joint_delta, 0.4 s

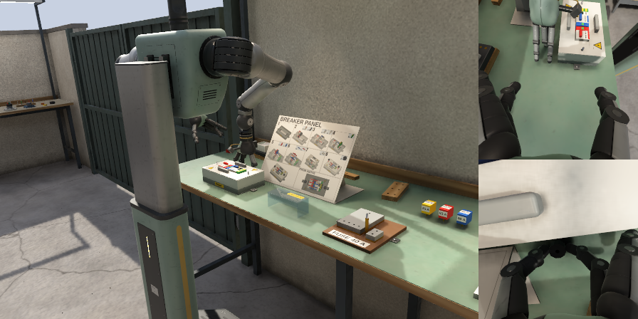R joints 78 -12 -119 72 -62 -3 94, 435 106 20, 0 -1 -100, 14 99 -1, 25, tips 0 -23 145, 23 99 133, 0 19 147, -23 101 131. L joints 69 82 -95 102 -51 33 108, 399 336 154, -2 -69 -73, -100 5 -2, 123, tips 0 71 145, 23 -103 129, 0 -70 147, -23 -102 129. Torso joints 898. Base. Camera -753 -1122 603, 65 70 -29, 72 -69 -6

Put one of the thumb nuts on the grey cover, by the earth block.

R500500500499500500500483t500509497i500499501m500486495r500497503 L500500500500500500500499t500500500i500501500m500500500r500500500 B500500500
